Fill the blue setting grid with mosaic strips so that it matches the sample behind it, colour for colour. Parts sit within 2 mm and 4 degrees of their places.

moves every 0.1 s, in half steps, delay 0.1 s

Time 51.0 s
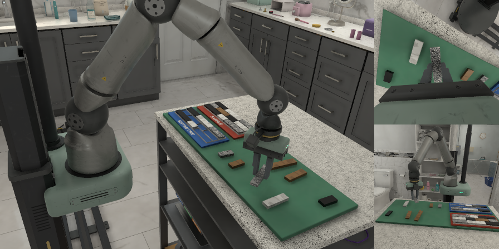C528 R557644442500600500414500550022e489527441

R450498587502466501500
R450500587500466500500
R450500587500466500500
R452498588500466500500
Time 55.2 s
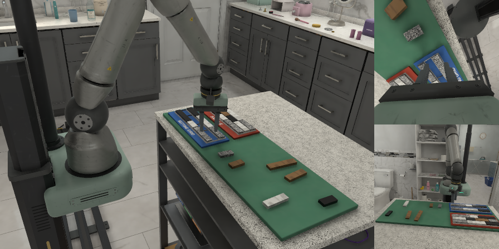C528 R525644502500600500400500503038e477519463

R518500475500538500500
R518500475500538500500
R518500475500538500500
R515500476500538500500
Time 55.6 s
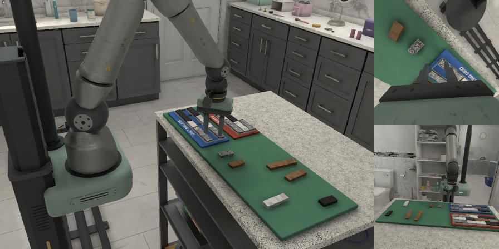C528 R529644496500600500405500532038e477519463

R515500476500538500500
R518500475498538499500
R518502475498538499500
R516504474500538500500
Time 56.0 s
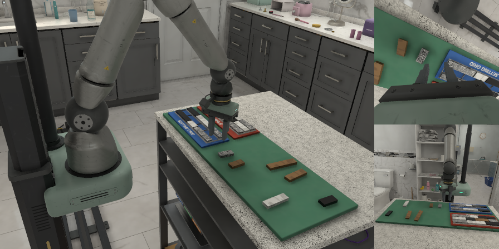C528 R532644490500600500419500558038e477519462

R516504474500538500500
R517506477500538500500
R516512479500538500500
R513518480500536500500
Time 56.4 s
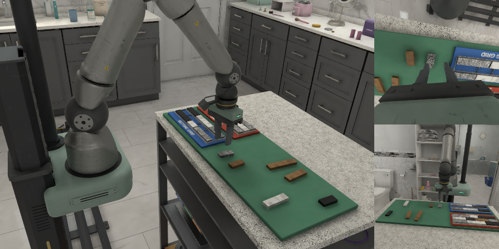C528 R536645485500600500439500579038e478520462

R509520484500532500500
R507516490500528500500
R502510495500518500500
R501506498500510500500e507504494
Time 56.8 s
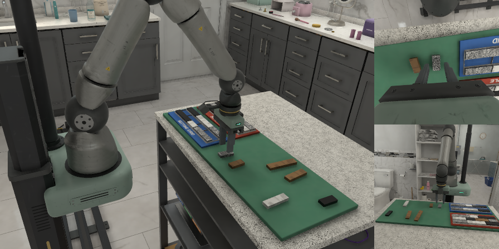C528 R538649481500600500461500592038e482522463

hold
hold
R500500500
hold
R500502500
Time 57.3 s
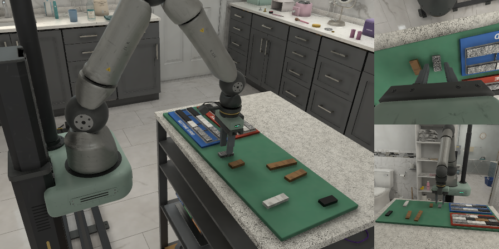C528 R538649481500600500465500594038e483522462

R501512503500498500500
R501522503500496500500
R499522502
R497514501
